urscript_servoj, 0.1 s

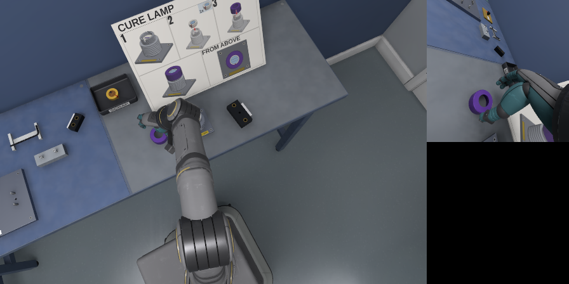R joints 32 11 15 111 41 45 -84, 478 -38 67, -1 0 -100, 77 64 0, 68, tips 13 -1 105, 18 79 105, 4 79 105. Torso joints 476. Base. Camera 136 -56 904, 26 -13 -96, -47 -88 0
servoj([0.5610, 0.1891, 0.2573, 1.9341, 0.7143, 0.7909, -1.4596])
rq_move(40)
set_thumb([0.013, -0.001, 0.105])
set_index([0.018, 0.079, 0.105])
set_middle([0.004, 0.079, 0.105])
set_torso([0.476])
set_base([0.000, 0.000, 0.0000])

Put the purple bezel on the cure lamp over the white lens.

servoj([0.5628, 0.1967, 0.2597, 1.9416, 0.7226, 0.7770, -1.4773])
set_index([0.018, 0.080, 0.105])
